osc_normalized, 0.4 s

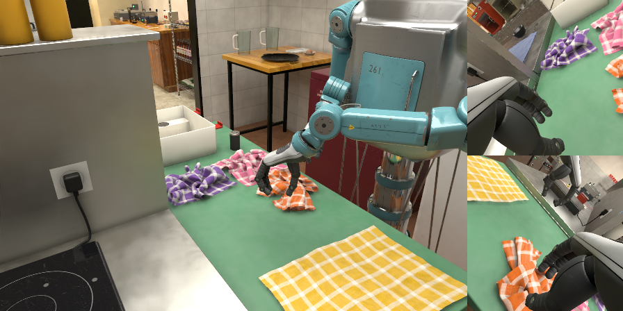R 295 -95 105, 9 1 -100, 98 19 9, 36, tips 15 21 125, 21 72 125, 4 72 125. L 528 37 133, 0 1 -100, -63 78 0, 36, tips 15 -21 124, 21 -72 125, 4 -72 125. Base. Camera 1006 643 601, -45 -78 -44, -86 51 -3

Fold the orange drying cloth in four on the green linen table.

[0.005, -0.013, 0.000, 0.000, 0.000, 0.000, 0.24, 0.000, 0.000, 0.000, 0.000, 0.000, 0.000, 0.000, 0.000, 0.000, -0.004, -0.003, -0.002, 0.000, 0.007, 0.014, 0.25, 0.000, 0.000, 0.000, 0.000, 0.000, 0.000, 0.000, 0.000, 0.000, 0.000, 0.000, 0.000]
